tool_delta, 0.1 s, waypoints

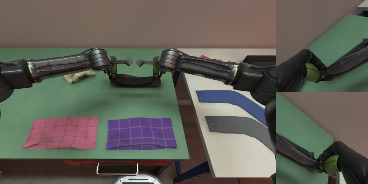R 92 480 494, -1 99 10, 0 -10 99, 0, tips 14 39 125, 22 50 126, 4 51 125, -13 47 122, -27 49 109. L -123 481 497, -1 100 9, 1 9 -100, 0, tips 16 -36 125, 22 -49 125, 4 -48 125, -13 -47 122, -28 -49 109. Base. Head 0 52. Camera 1402, 0 79 62, 100 0 0

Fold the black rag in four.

R500489505500500500501t503519493i498489495m501495498r500500500l500501500 L500511505500500500500t501480493i498511495m500505497r500499500l500500500 B500500500 E495499
